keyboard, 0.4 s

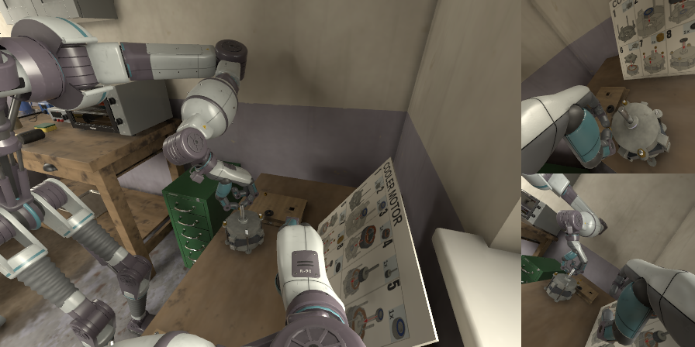R 46 366 295, 7 82 56, 10 -57 82, 19, tips 24 31 133, 25 86 135, 8 54 93. L -85 457 576, 0 100 0, -90 0 -43, 0, tips 24 -45 133, 27 -70 135, 9 -54 87. Base. Camera 535, -2 51 86, 100 4 0

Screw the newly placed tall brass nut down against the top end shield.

L> d4 e47 thumb 0 -2 0 index 0 2 0 middle 0 0 -3
